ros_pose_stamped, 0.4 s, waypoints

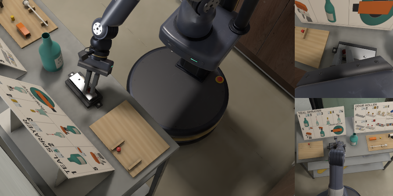R 553 -131 836, 61 16 -77, 25 -97 1, 14. Camera 985 328 1917, -43 -22 -88, -59 81 8
pose: {position: {x: 0.5534, y: -0.1310, z: 0.8361}, orientation: {x: -0.934, y: -0.122, z: -0.335, w: 0.041}}
gripper: {position: 0.0140}

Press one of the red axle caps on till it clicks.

pose: {position: {x: 0.5526, y: -0.1305, z: 0.8290}, orientation: {x: -0.935, y: -0.122, z: -0.332, w: 0.041}}
gripper: {position: 0.0062}
